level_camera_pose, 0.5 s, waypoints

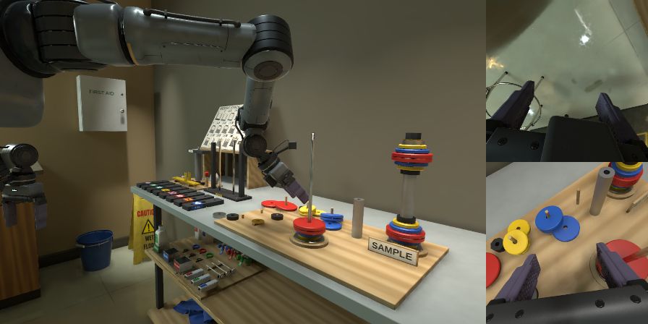R 173 194 795, 68 73 5, 15 -7 -99, 84. L -657 287 781, 0 100 0, 99 0 -16, 94. Base. Camera 309, 0 12 99, 100 -1 0
R543549449568573505515493401084 L336572445500600500599500484094 B500500500

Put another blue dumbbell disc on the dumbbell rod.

R576552464567573488495488401084
